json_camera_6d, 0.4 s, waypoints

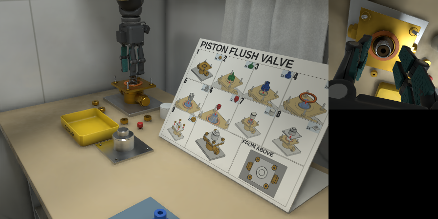R -109 -143 1147, 0 92 38, 57 32 -76, 48. Camera 437, 0 -92 -38
{"arm": {"position": [-0.109, -0.143, 1.147], "rotation": [0.824, -0.214, 0.524, 0.567, 0.317, -0.760], "gripper": 0.048}}

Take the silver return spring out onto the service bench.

{"arm": {"position": [-0.110, -0.116, 1.159], "rotation": [0.824, -0.213, 0.525, 0.567, 0.316, -0.761], "gripper": 0.039}}
